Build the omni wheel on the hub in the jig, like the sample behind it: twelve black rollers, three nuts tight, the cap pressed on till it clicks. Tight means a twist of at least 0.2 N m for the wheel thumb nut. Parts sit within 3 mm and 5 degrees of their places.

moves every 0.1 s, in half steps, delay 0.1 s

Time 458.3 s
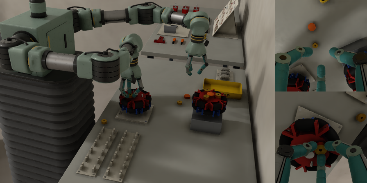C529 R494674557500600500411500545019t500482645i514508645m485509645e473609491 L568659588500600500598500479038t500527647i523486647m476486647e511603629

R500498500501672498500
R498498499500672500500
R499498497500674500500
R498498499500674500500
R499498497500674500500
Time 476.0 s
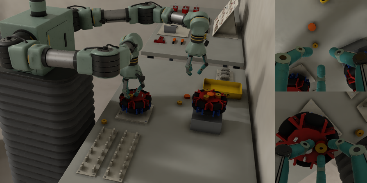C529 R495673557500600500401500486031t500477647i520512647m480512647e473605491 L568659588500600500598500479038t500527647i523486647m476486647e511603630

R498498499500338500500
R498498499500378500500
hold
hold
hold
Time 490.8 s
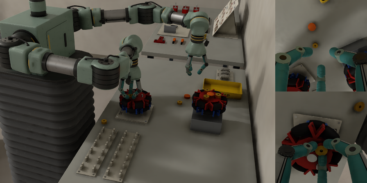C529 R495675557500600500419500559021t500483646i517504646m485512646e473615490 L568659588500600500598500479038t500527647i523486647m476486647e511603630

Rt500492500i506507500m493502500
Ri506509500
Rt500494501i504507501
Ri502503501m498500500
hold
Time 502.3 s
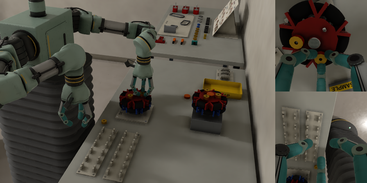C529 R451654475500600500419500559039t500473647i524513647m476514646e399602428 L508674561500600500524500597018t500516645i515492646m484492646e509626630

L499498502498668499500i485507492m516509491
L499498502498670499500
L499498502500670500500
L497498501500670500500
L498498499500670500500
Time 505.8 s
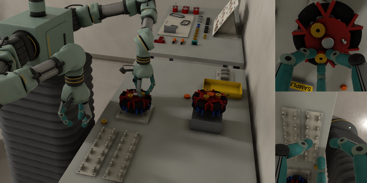C529 R451654475500600500419500559039t500473647i524513647m476514646e399602428 L508674561500600500431500572023t500519646i517491646m482490646e509589627

L498498504500342500500i502499500e507534505
L499498502500332500500t500502500
L498498504500330500500t500502500i502499500m499499500
L498498504500328500500t500502500
L498498504500328500500t500502500i501499500
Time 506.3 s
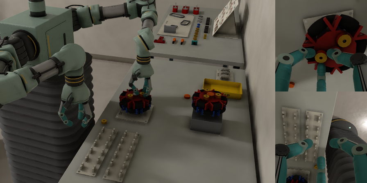C529 R451654475500600500419500559039t500473647i524513647m476514646e399602428 L508673561500600500402500479028t500522646i519489646m480489646e510594628

L499498502500328500500
L497498501500328500500
L499498502501328498500
L497498503501328498500
L498498504501328498500
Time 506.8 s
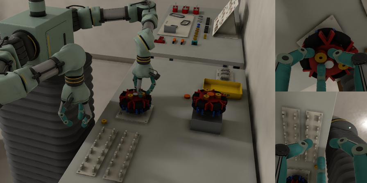C529 R451654475500600500419500559039t500473647i524513647m476514646e399602428 L508673561500600500476500403030t500523646i520489646m480489646e510600630

L498498504500328500500
L499498502500328500500
L499498502500326500500
L499498502500328500500
L497498501501328498500
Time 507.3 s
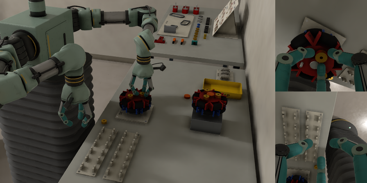C529 R451654475500600500419500559039t500473647i524513647m476514646e399602428 L508673561500600500576500435030t500523646i520489646m480489646e511607631

L497498503500328500500
L497498503500328500500
L498498504500328500500e497554497
L499498502500328500500
L499498502500328500500
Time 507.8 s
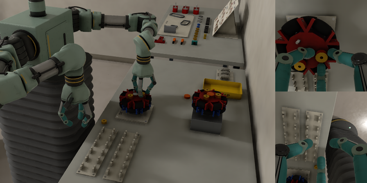C529 R451654475500600500419500559039t500473647i524513647m476514646e399602428 L508673561500600500592500539030t500523646i520489646m480489646e511615631

L499498502500328500500
L498498504500328500500
L498498504500328500500
L497498501500336500500
L497498501500376500500
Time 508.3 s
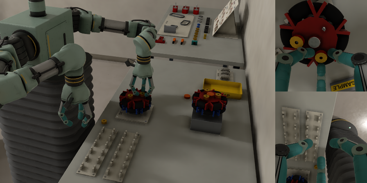C529 R451654475500600500419500559039t500473647i524513647m476514646e399602428 L508673561500600500506500600030t500523646i520489646m480489646e510625630

hold
L498498504500466500500
hold
hold
hold
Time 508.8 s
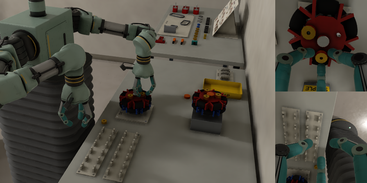C529 R451654475500600500419500559039t500473647i524513647m476514646e399602428 L508673561500600500463500593030t500523646i520489646m480489646e509630630

L499500502500514500500t500497500i497502500m503502500
L499502502500530500500t500490500i490506500m510505500
L499502502500558500500t500490500
L498502504500586500500t500501500i499501499m502501499
L498502504500618500500t500497497i495503495m507503495
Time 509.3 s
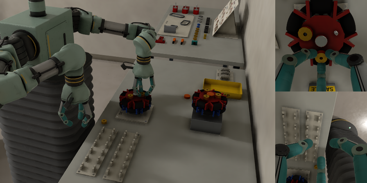C529 R451654475500600500419500559039t500473647i524513647m476514646e399602428 L508674561500600500479500598020t500518647i515491648m483491648e509629630

L498504504500644500500t500492495i488507492m514507491
L498500504500660500500t500490495i487508492m516507491
L498498504500668500500t500492496i489507494m513505493
L497498503500670500500t500492496i487508493m514506493
L498498504500670500500e504460502
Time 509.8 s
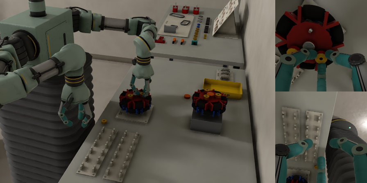C529 R451654475500600500419500559039t500473647i524513647m476514646e399602428 L508674561500600500566500575019t500517645i515491645m484492645e510621631

L498498504500672500500
L498498504500672500500i488508493
L498498504500672500500
L498498504500672500500
L498498504500672500500
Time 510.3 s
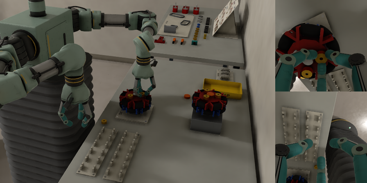C529 R451654475500600500419500559039t500473647i524513647m476514646e399602428 L508674561500600501597500474019t500518645i514491645m484493645e511613631

L498498504499672502500t500491496i488509493m515505493
L498498504499672502500
L499498502499672502500
L499498502500672500500
L499498502498672499500
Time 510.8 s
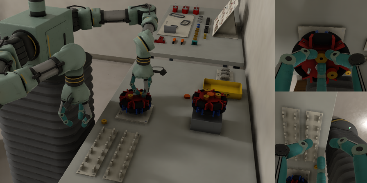C529 R451654475500600500419500559039t500473647i524513647m476514646e399602428 L508674561500600500520500402019t500518645i515492645m485492645e511605630

L499498502498672499500
L498498504498672499500
L498498504500672500500
L499496502500672500500
L497496501500672500500
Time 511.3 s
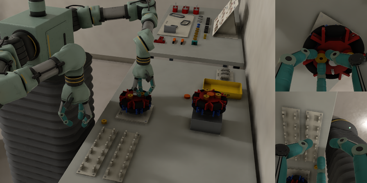C529 R451654475500600500419500559039t500473647i524513647m476514646e399602428 L508674561500600500421500438019t500518645i515492645m485492645e510598629

L497496501500672500500
L497498503500674500500
L497498503500674500500
L497498503500674500500
L497496503500664500500
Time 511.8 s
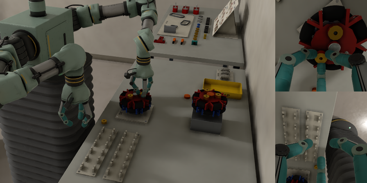C529 R451654475500600500419500559039t500473647i524513647m476514646e399602428 L508674561500600500410500543019t500517645i515492645m485492645e509592627

L497496503500622500500
L497496503500574500500
hold
hold
L498498504
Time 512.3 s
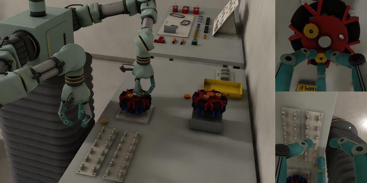C529 R451654475500600500419500559039t500473647i524513647m476514646e399602428 L508674561500600500454500589019t500517645i515492645m485492645e509589626

hold
hold
L498496504500488500500t500495497i492505496m508503496
L497494503500470500500t500498499i497502499m503501499
L497492503500442500500t500501500i501500500m499500500
L497492503500414500500t500502500i501499500m498499500
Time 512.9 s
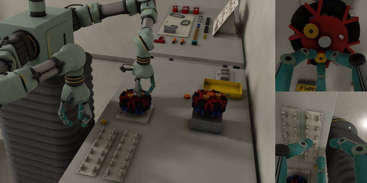C529 R451654475500600500419500559039t500473647i524513647m476514646e399602428 L508674561500600500451500587020t500518645i516492646m485491646e509589627

L499492502500382500500t500502500i501499500
L499494502500358500500
L499496502500340500500
L499498502500332500500
L498498504500330500500
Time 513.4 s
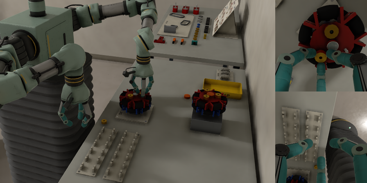C529 R451654475500600500419500559039t500473647i524513647m476514646e399602428 L508673561500600500405500533024t500520645i518491646m483490646e509591627

L498498504500328500500t500501500i501499500m498499500
L498498504500328500500t500502501i502498500
L498498504500328500500
L499498502501328498500t500502501m499499501
L499498502501328498500m499499501e505542504
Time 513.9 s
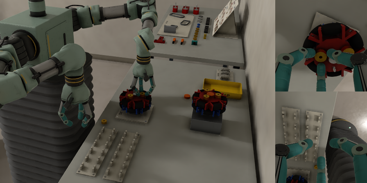C529 R451654475500600500419500559039t500473647i524513647m476514646e399602428 L508673561500600500428500430028t500522646i519489646m481489646e510596629

L499498502501328498500
L497498501500328500500
L498498504500328500500t500501500
L499498502500328500500
L498498504501328498500
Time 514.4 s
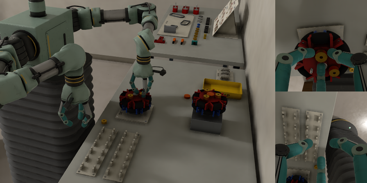C529 R451654475500600500419500559039t500473647i524513647m476514646e399602428 L508673561500600500530500405030t500523646i520489646m480488647e511604630

L497498501501328498500
L497498503501328498500
L497498501500328500500
L499498502500328500500
L499498502500328500500
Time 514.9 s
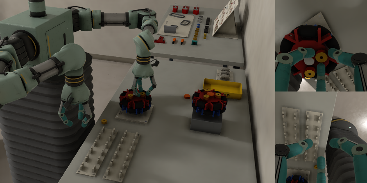C529 R451654475500600500419500559039t500473647i524513647m476514646e399602428 L508673561500600500599500485030t500524646i520489646m480488647e511611631

L498498504500326500500
L498498504500328500500
L498498504500328500500
L499498502500328500500
L499498502500328500500
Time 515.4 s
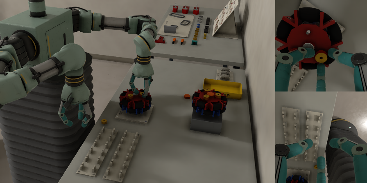C529 R451654475500600500419500559039t500473647i524513647m476514646e399602428 L508673561499600500558500582030t500524646i520489646m480488647e510620631

L499498502501336498500
L497498503500376500500
L497498503
L497498503500466500500
hold
